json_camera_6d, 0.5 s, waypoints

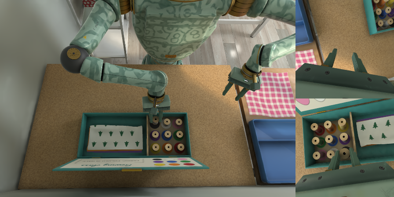R 35 93 784, 1 76 65, -99 8 -7, 29. L 369 -15 771, -19 66 73, -91 -40 12, 48. Base. Camera 842, 3 -37 -93
{"right": {"position": [0.035, 0.093, 0.784], "rotation": [0.101, 0.642, -0.760, -0.995, 0.076, -0.068], "gripper": 0.029}, "left": {"position": [0.369, -0.015, 0.771], "rotation": [-0.376, 0.637, -0.672, -0.906, -0.404, 0.124], "gripper": 0.048}, "base": [0.000, 0.000, 0.000]}

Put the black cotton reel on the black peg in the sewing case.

{"right": {"position": [0.035, 0.098, 0.794], "rotation": [0.101, 0.642, -0.760, -0.995, 0.076, -0.069], "gripper": 0.023}, "left": {"position": [0.369, -0.015, 0.770], "rotation": [-0.376, 0.637, -0.673, -0.906, -0.404, 0.125], "gripper": 0.048}, "base": [0.000, 0.000, 0.000]}
